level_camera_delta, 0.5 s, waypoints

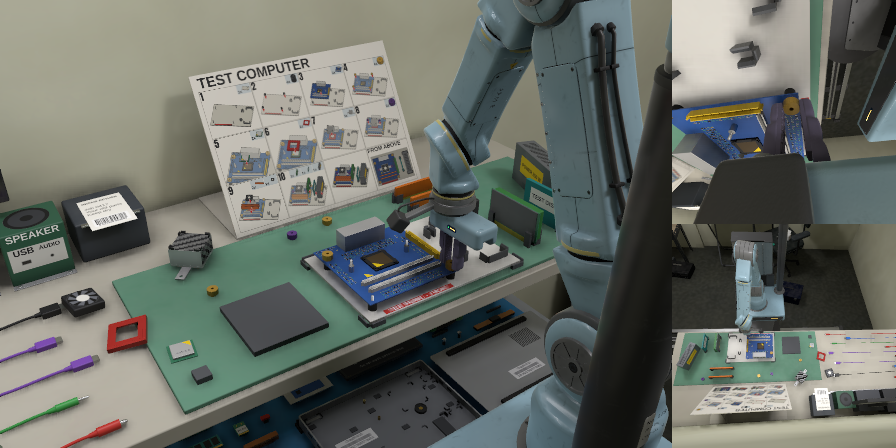R 165 572 878, 0 100 0, 57 0 -82, 16. Base. Camera 625, -1 50 86, 100 2 0

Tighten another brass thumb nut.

R502500502500538500493
